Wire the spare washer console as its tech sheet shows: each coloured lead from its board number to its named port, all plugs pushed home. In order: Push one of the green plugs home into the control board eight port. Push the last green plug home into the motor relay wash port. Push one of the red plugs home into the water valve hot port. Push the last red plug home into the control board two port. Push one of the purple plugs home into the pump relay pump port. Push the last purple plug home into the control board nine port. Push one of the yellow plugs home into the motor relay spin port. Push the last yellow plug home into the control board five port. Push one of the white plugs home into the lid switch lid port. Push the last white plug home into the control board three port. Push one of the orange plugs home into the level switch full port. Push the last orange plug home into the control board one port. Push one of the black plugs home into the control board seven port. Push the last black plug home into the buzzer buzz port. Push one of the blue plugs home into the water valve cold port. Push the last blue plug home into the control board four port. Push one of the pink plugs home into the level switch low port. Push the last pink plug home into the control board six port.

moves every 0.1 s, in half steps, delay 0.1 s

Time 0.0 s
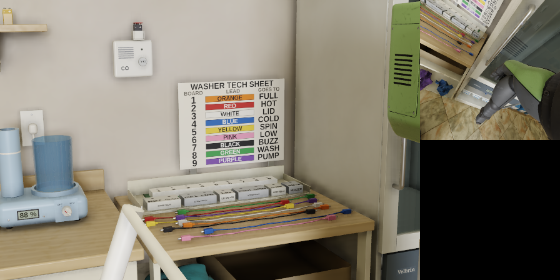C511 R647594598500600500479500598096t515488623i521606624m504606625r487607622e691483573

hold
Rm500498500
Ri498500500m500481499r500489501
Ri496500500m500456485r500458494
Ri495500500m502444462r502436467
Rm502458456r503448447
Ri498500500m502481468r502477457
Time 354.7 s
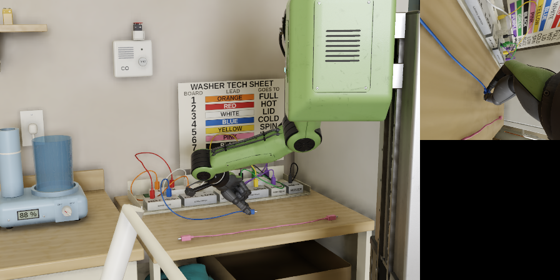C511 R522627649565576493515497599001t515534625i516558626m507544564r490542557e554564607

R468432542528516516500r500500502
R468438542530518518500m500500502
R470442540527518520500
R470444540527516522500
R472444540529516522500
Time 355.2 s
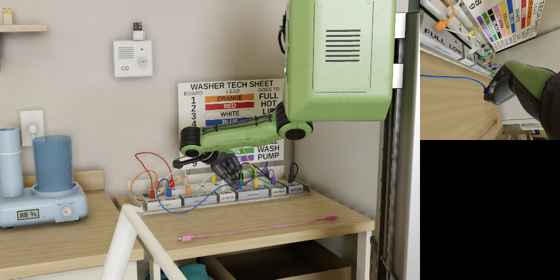C511 R513612660552585504531477592002t515535624i516558627m507545566r490542558e549558613

R474444541527516522500
R474446543527516524500
R474448543527514524500
R475450545527514524500
R477450545527514526500
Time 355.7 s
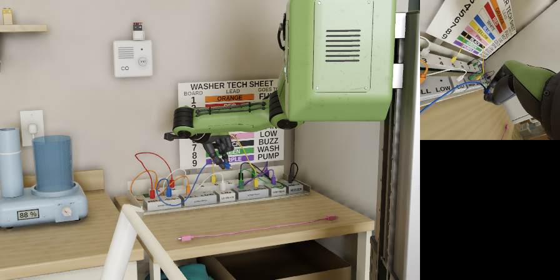C511 R506598672535592520550464579002t515535624i516558627m507545566r490542558e546551618

R477452547525514526500
R477454547524514528500
R479454550524512528500
R479454550524512530500t501508498i501491497r500500501
R481454550522512529500t501507498i501492497
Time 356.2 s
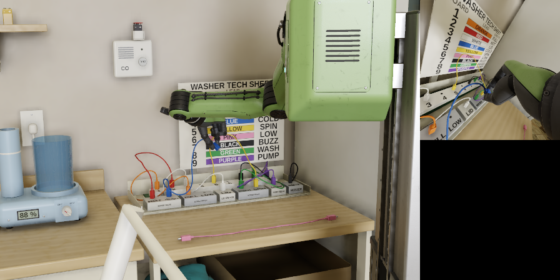C511 R499586685515592537568463564002t515535624i516558627m507545566r490542559e543545622

R481456548522512529500t501508498
R483454548522512529500t501507498
R485454546522510531500
R485454546522510531500
R488456545522510531500
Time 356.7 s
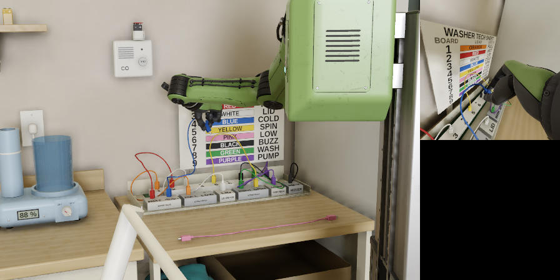C511 R494574698496584553583473549002t515534625i516558626m507545566r490542559e540540625

R488454545520510531500
R490454545520510531500t501508498m500499500
R490454543520508533500
R490456539520508533500
R493462533516506527500
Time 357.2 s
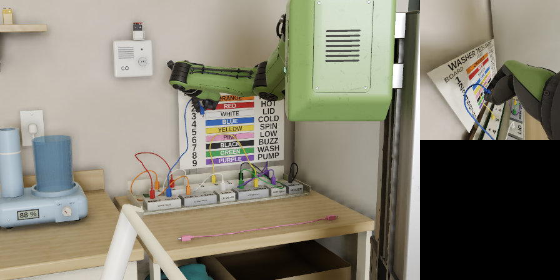C511 R490562710479570568592490538001t515534625i516558626m507544567r490542559e538534627

R497472524511504520500
R498486512
R499494504501502504500
hold
R500500498
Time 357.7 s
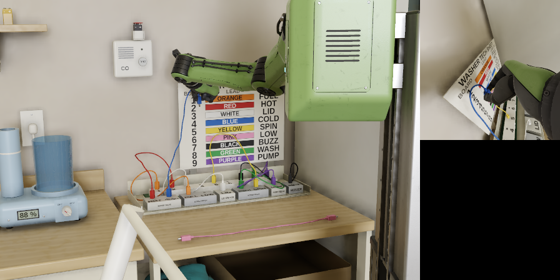C511 R489557715473562573594499535001t515534625i516558626m507544567r490542559e537533628

hold
hold
hold
R500500498
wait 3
R500502498
R498510498e500512500
R498524500e500526500
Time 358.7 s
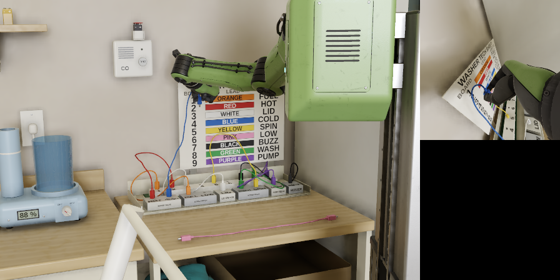C511 R489558715473562573594499535001t515534625i516558626m507544567r490542559e538534628

R500538500e500540500
R500548500e500544500
R500554500t502508498i501493498e502548498
R500552500e500548500
R500550500e500548500
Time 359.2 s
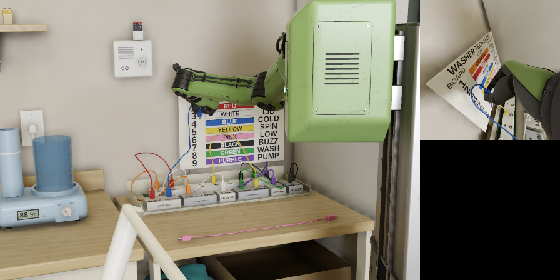C511 R489570715473562573594499535001t516535625i516558626m507544567r490542559e538545627

R500548500e500548500
R498546500e500546500
R498548498e500548500
R498546498e500546500
R500546500e500546500
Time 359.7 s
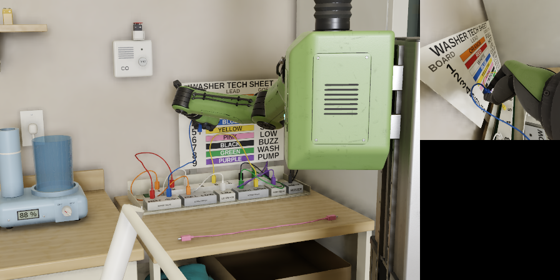C511 R489583715473562573594499535001t516535625i516558626m507544567r490542559e538558627

R500546500e500546500
R500546500e500546500
R500546500e500546500
R500540500e500544500
R500530500e500540502
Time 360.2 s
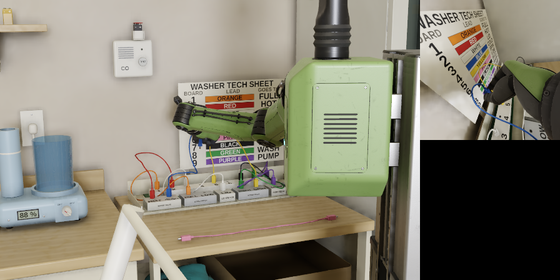C511 R489595715473562573594499535001t516535625i516558626m507544567r490542559e538570627

R498516500e500524502
hold
hold
hold
hold
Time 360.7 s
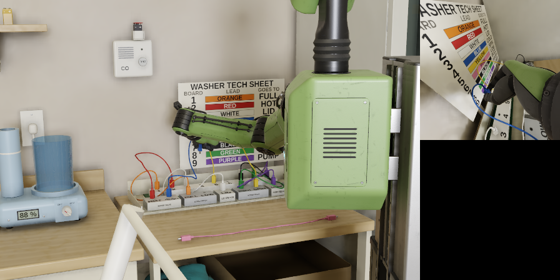C511 R489597715473562573594499535001t516535625i516558626m507544567r490542559e537573628

hold
R509520505502500500500
R517542508
R517570508504494501500
R513586508502488500500
R510582503500486500500
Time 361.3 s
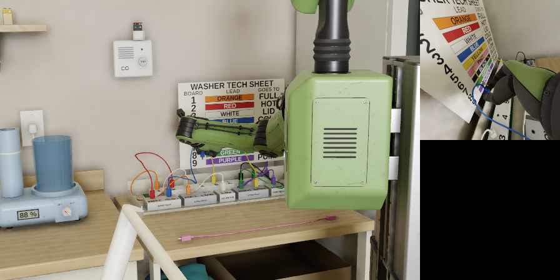C511 R492607716471561574593499538001t516535625i516558626m507544567r490542559e541577626

R506560501500488500500
R502532498
R500512498
hold
hold
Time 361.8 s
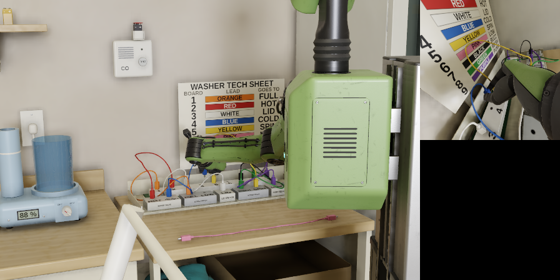C511 R493618717466561572590499544001t516535625i516558626m507544567r490542559e543580625

R500498500500500500500
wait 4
R498498500
hold
hold
hold
R500496500
R500492500
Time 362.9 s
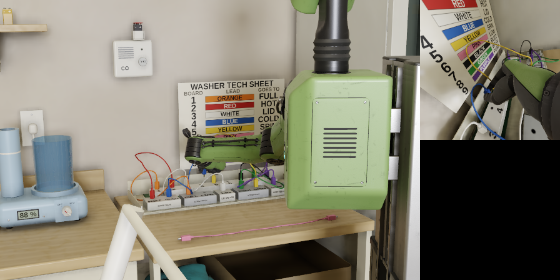C511 R492617717466561572590499544001t516535625i516558626m507544567r490542559e542579625

R500482500504500501500
R500480500506498501500
R500500502504494501500
R500522502500490500500
R500524500
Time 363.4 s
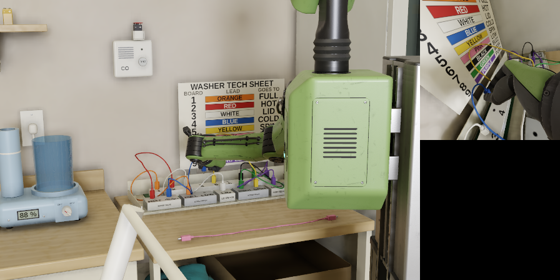C511 R492616717463559572588498547001t516535625i516558626m507544567r490542559e544579626

R500510500t500508498
hold
hold
hold
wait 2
R493508495491510505500
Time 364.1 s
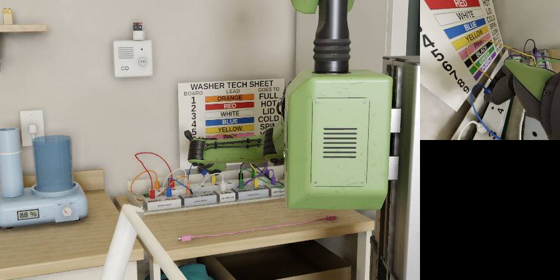C511 R492618717462559571588498548001t515535625i516558626m507544567r490542559e544579626

R483518490482518510500
R480524487485512508500
R485522490493500503500
R495516493
R501512496500496500500
